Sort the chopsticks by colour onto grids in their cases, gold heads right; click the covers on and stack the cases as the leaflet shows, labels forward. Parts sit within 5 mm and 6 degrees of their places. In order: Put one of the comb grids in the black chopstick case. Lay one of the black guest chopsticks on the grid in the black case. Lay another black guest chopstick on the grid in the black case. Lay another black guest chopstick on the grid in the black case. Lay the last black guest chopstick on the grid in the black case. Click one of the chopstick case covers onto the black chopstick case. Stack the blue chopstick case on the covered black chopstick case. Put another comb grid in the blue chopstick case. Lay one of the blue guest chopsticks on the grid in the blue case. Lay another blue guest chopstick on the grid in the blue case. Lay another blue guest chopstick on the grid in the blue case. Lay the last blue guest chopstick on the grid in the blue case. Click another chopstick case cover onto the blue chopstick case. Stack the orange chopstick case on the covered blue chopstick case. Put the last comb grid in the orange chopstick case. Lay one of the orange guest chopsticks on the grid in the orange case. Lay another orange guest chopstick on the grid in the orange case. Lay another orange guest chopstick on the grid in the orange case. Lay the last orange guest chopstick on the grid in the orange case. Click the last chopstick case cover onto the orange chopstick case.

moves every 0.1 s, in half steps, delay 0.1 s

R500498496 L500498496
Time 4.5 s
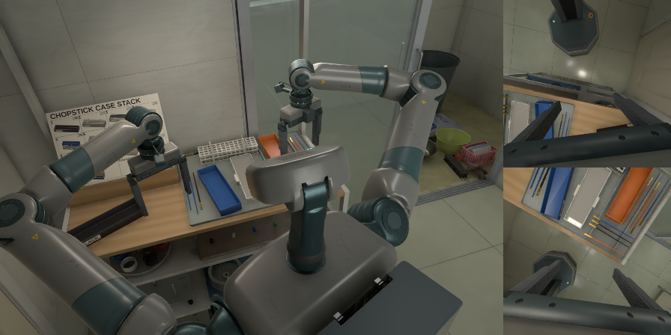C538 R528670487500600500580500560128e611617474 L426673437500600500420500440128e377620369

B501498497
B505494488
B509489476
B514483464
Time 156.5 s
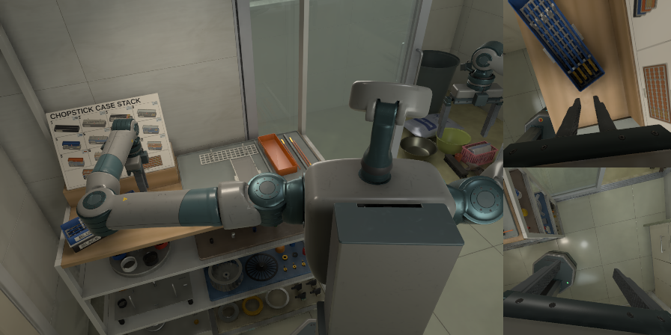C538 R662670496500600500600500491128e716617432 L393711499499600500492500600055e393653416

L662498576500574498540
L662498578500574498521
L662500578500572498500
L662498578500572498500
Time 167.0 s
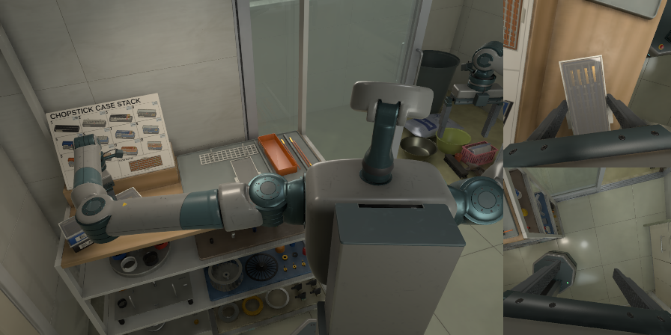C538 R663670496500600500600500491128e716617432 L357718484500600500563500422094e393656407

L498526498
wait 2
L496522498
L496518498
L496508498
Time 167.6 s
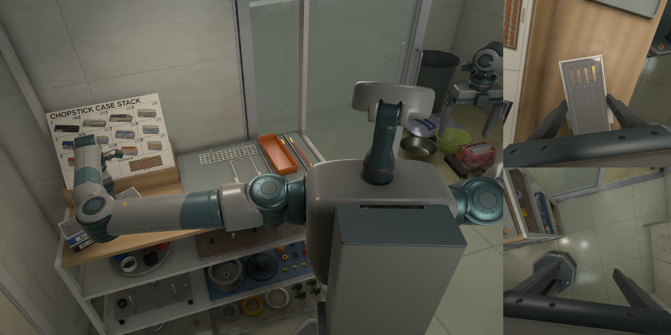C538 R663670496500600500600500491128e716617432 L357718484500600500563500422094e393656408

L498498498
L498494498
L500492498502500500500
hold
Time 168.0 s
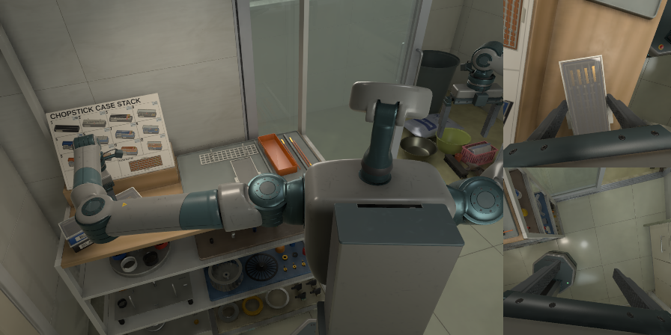C538 R662670497500600500600500491128e716617432 L357718484500600500563500422094e393656407

hold
hold
hold
hold
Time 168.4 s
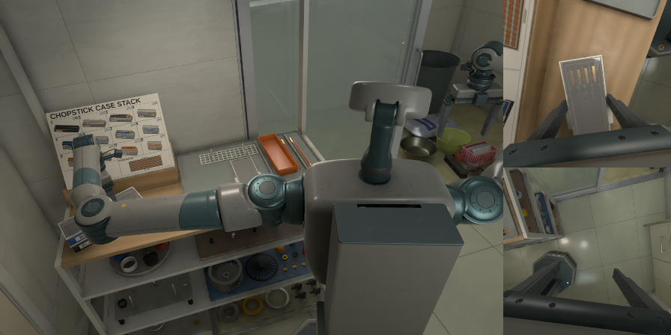C538 R662670496500600500600500491128e716617432 L357717484500600501563500422094e393656407

L502498498
L502502498500500500510
L502502496500500500509
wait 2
L502498498
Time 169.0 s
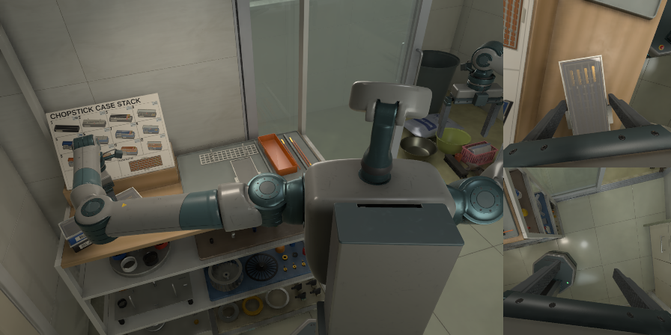C538 R662670496500600500600500491128e716617432 L357718484500600500563500422103e393656406

L502488498
L506476500e499504508
L522464506500496500500
L547460514500492500500
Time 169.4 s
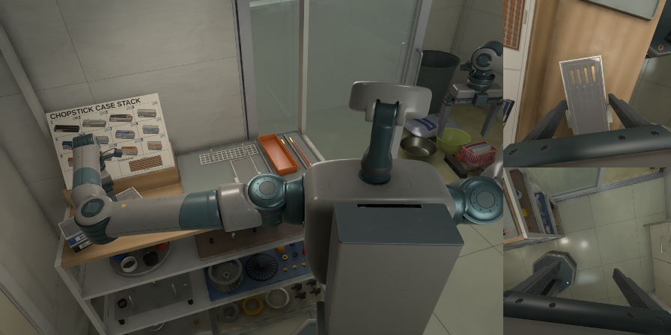C538 R662670496500600500600500491128e716617432 L358715484501600500564500423103e393657407

L584470527500484500500
L617482538500476500500
L644492552500470500500
L658496561500468500500e501492538
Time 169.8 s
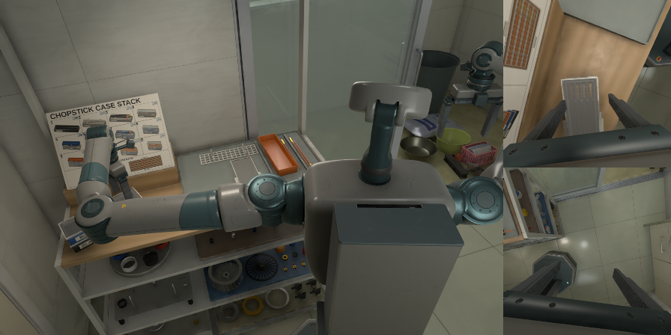C538 R662670496500600500600500491128e716617432 L374712490500600500572501431103e393656408

L663498568500468498500e501490558
L665498574500466498500
L664498576500466498500
L664498580500466498500
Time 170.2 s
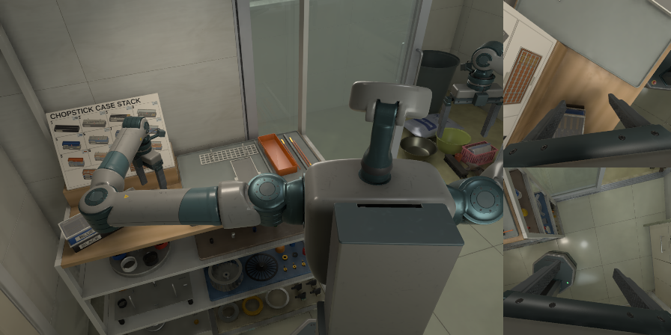C538 R662670496500600500600500491128e716617432 L401712503499600500584501446103e393653418

L662498584500466498500
L659498587500466498500
L659498589500466498500
L657498589502466498500e545464638
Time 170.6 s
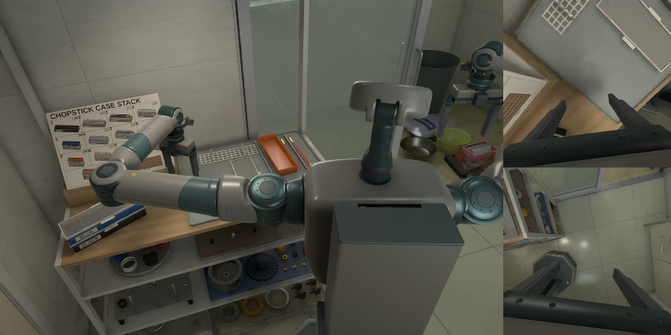C538 R662670496500600500600500491128e716617432 L427712517499600499593501464103e396647438

L657498591502466498500e556462643
L653498591502466498500e567460642
L653498593502466498500e577464641
L653498595502466498500e587474640
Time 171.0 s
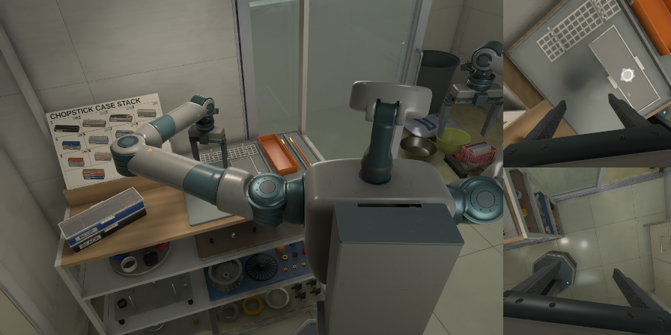C538 R662670496500600500600500491128e716617432 L452712533500600500599500483103e406641462

L651498595502466500500e599480639
L653498595502466498500e609480633
L653500593502466498500
L653502593502466498500
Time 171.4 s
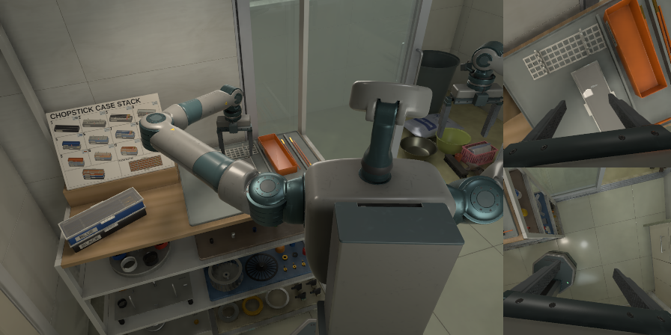C538 R663670496500600500600500491128e716617432 L477712550500600500600500503103e423637484

L651518591502466500500
L649536587502468500500
L634558577502472500500
L615568564502476500500
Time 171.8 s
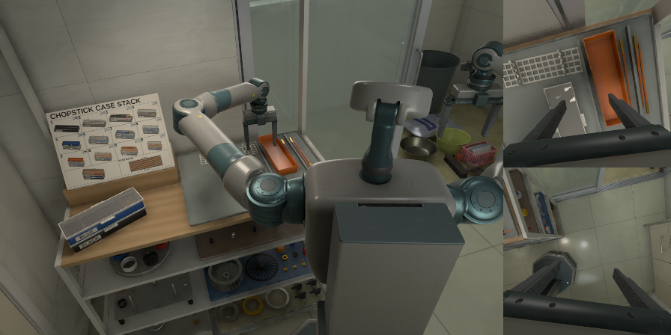C538 R663670496500600500600500491128e716617432 L502717565499600499598501521103e445639502

L579560543502482498500
L546540526
L519520512
L506508504502498500500
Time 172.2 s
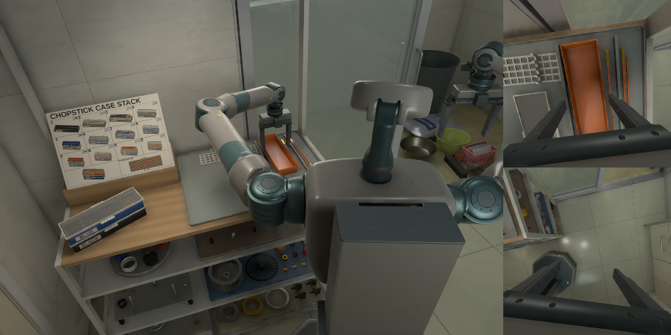C538 R663670496500600500600500491128e716617432 L513725571500600500596500529103e456643508

L500502500
hold
hold
hold
hold
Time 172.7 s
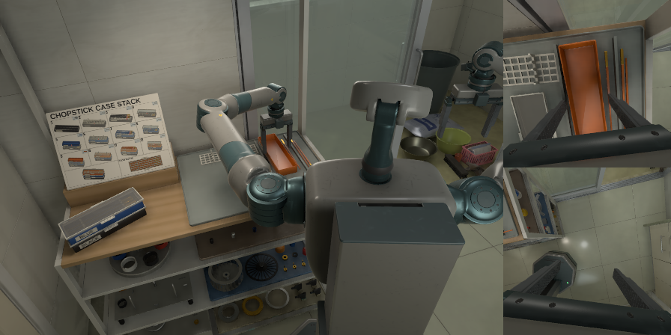C538 R663670496500600500600500491128e716617432 L513725571499600500596501530103e457644508

L496498498
L494498498
hold
L494498498
hold
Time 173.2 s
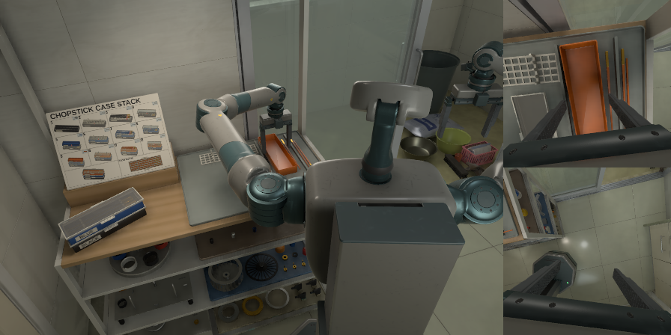C538 R663670496500600500600500491128e716617432 L512725571499600500596500530103e456644508

hold
hold
L498504498
L500508498
L500520498
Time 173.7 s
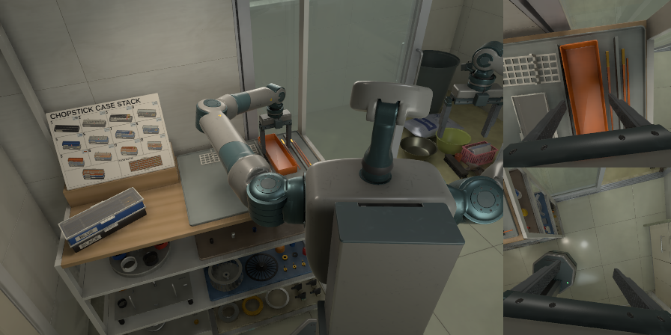C538 R663670496500600500600500491128e716617432 L512726571499600500596501530103e456644508

L500526500
L498526500
L498520498
hold
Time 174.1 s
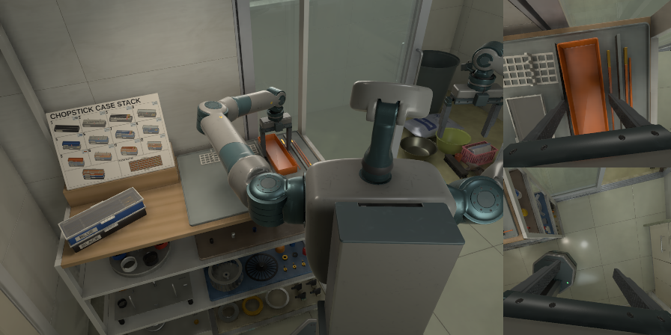C538 R663670496500600500600500491128e716617432 L512730571499600500596501530103e456646508

L498504498500500498500
L498500498
L498498498500500498460
L498498498500500500460
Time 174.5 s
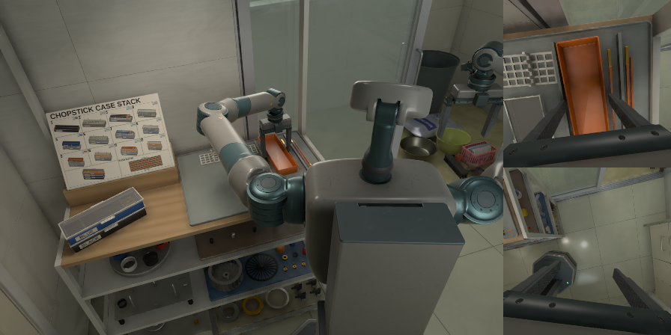C538 R663670496500600500600500491128e716617432 L512731571500600500596500530085e456647508

L498498498500500500460
L498498498500500500490
L498498498500500500490
L498498498500500500490
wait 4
L500492498
L500480498
L498450498e502468498
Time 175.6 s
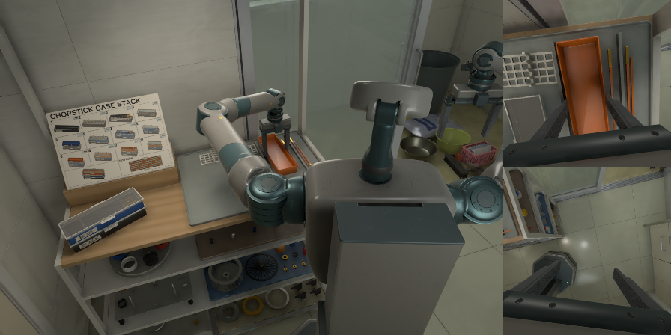C538 R663670496500600500600500491128e716617432 L512731571500600500596500529085e456646508

L497418494e498454496
L484382481502494500500
L471360463500486500500
L441362437500474500500
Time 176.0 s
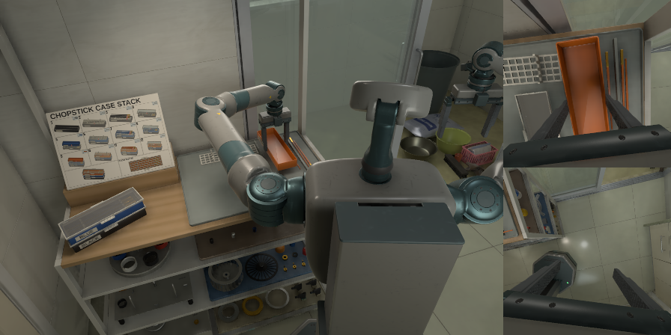C538 R663670496500600500600500491128e716617432 L511717570500600501595500531085e452637506

L415380411500464500500
L392418393500456500500
L377450386500452500500
L365478385500450500500e372498391
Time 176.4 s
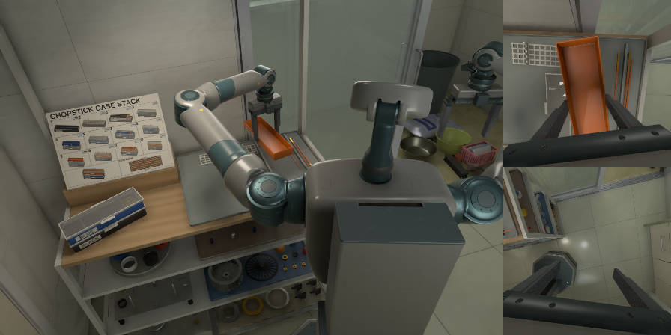C538 R663670496500600500600500491128e716617432 L498699556500600502587499550085e434629492

L361490388500448500500e377510384
L356496394500448500500e386518378
L352498399500448500500e394528373
L349500405500448500500e404534370
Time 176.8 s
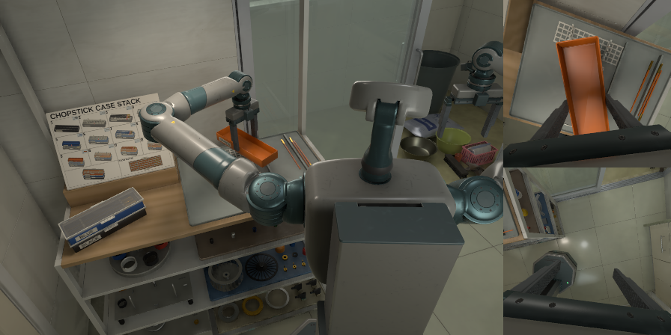C538 R663670496500600500600500491128e716617432 L475697538499600503569498573085e414632471

L345500411500446500500
L342500415500446500500
L342500419500446500500
L340500423500448500500
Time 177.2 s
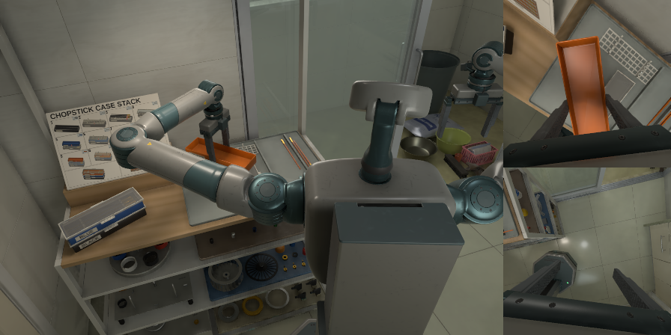C538 R662670496500600500600500491128e716617432 L449697523499600504544497590085e400639449

L338500424502448500500
L337500426502448500500
L335498428502446500500
L335498430502446500500
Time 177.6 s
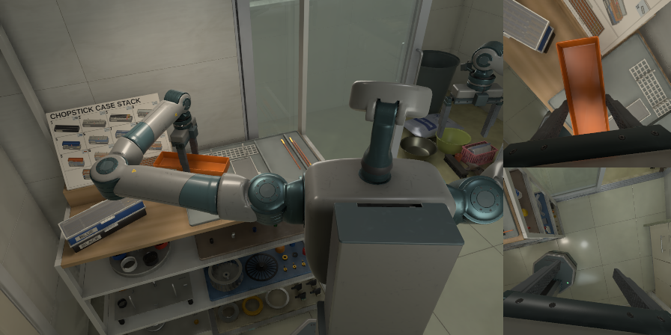C538 R662670496500600500600500491128e716617432 L423697511499600505515496599085e394648428

L335498430502446500500e491546413
L335500430502448500500e494544423
L335498430502448500500e497540436
L335498428502448498500e500536448
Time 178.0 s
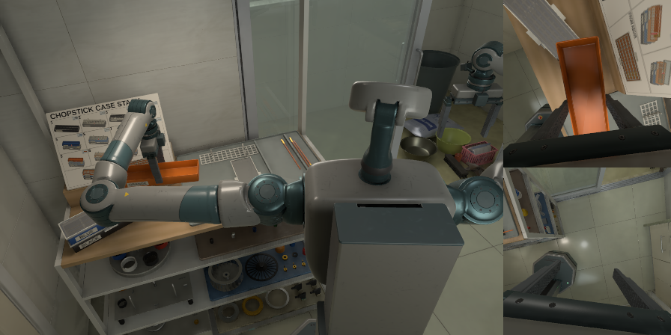C538 R662670496500600500600500491128e716617432 L396697500499600506485494599085e393656414

L337500426502448498500
L340506425502448500500
L344518425500448500500
L359534428500452500500
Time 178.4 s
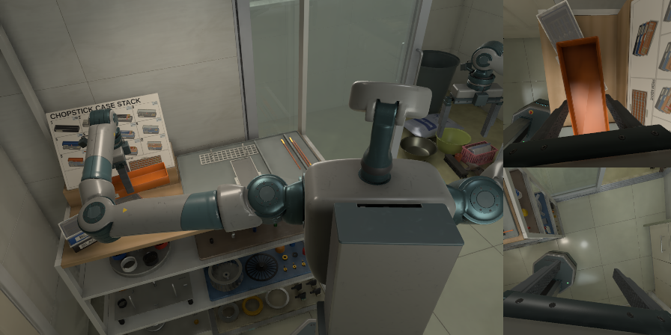C538 R662670496500600500600500491128e716617432 L370698489499600507457494590085e393660407

L381550436500460500500e504516476
L418548453502472502500
L448536470502482502500
L475520484
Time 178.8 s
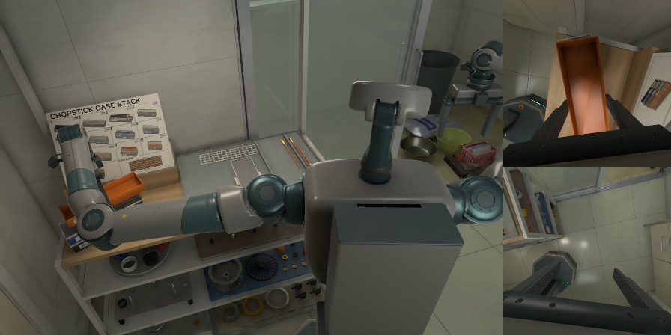C538 R662670496500600500600500491128e716617432 L351705479499600507439494579085e394662404

hold
hold
hold
hold
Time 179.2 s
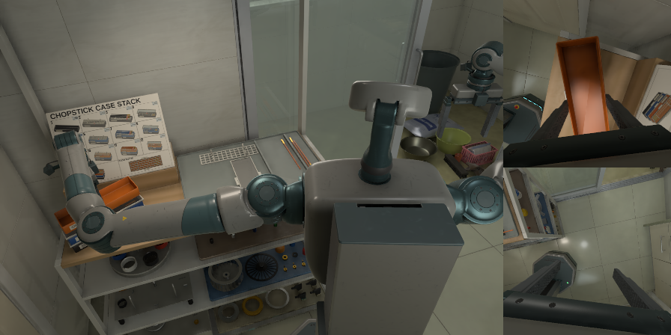C538 R662670496500600500600500491128e716617432 L349707478498600507437493577085e394662403

hold
hold
L506496498
hold
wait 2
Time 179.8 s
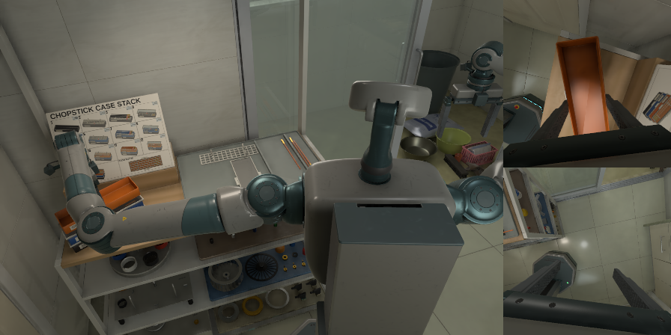C538 R662670496500600500600500491128e716617432 L350707478498600507437493577085e394662403

hold
L502500496
L502506496
L500512496
L500514498
L500510496
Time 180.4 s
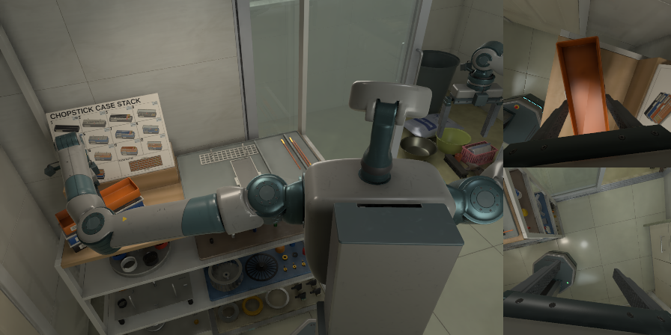C538 R662670496500600500600500491128e716617432 L350709478498600507437493577085e394663402

hold
L502500494
L502498494498500500500
L500500494494500498500
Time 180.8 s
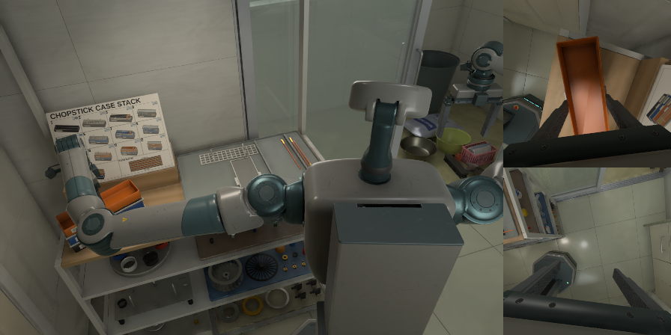C538 R662670496500600500600500491128e716617432 L350711477498600507437493577085e394663402

L500500496490500495500
L500502498490500495500
L500504498492500497500
L502504498494500500500
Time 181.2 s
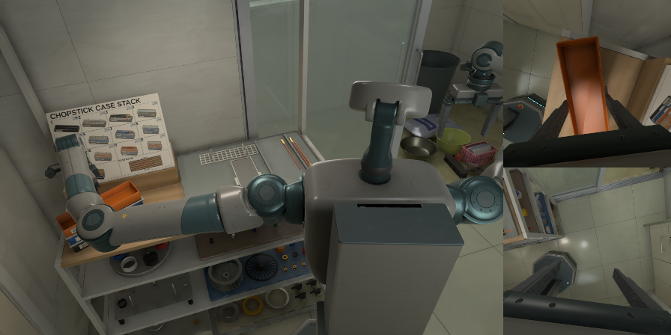C538 R662670496500600500600500491128e716617432 L349711477500600502437499577085e393661405

L502502498496500502500
L502500500
hold
L502498500
